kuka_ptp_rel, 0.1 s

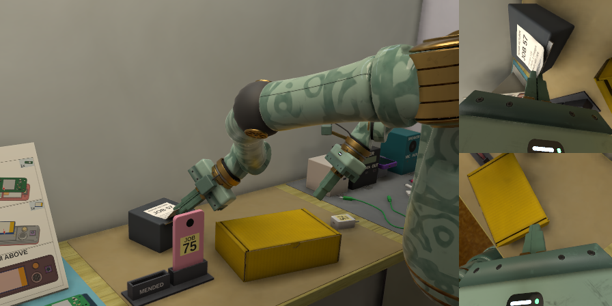R joints 84 45 -117 113 54 -37 49, 438 -115 122, 35 45 -82, 79 -61 1, 0. L joints 79 4 -120 55 68 -83 25, 626 163 101, 57 47 -67, -74 -5 -67, 0. Torso joints 456. Base. Camera -198 879 577, 66 -69 -30, -72 -69 4

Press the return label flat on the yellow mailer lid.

R: PTP_REL {A1 0.01, A2 -0.03, A3 -0.01, A4 -0.05, A5 0.04, A6 0.03, A7 -0.03}
L: PTP_REL {A1 1.14, A2 0.78, A3 0.60, A4 1.66, A5 0.74, A6 -1.21, A7 0.07}
L: GRIP(0.0)
